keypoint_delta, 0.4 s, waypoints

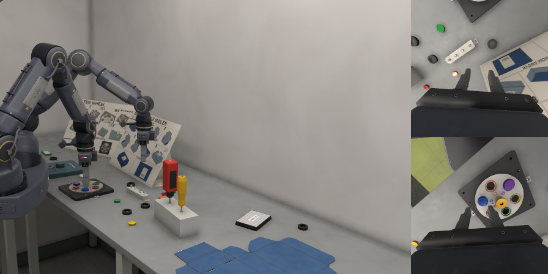R -458 580 1591, 0 100 0, -21 0 98, 40. L -241 509 1685, 0 100 0, -7 0 100, 41. Base. Camera 651, 1 24 97, 100 -4 0

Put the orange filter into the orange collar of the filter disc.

R603498386500500495498500503 L584567408511501499488501500 B500500500
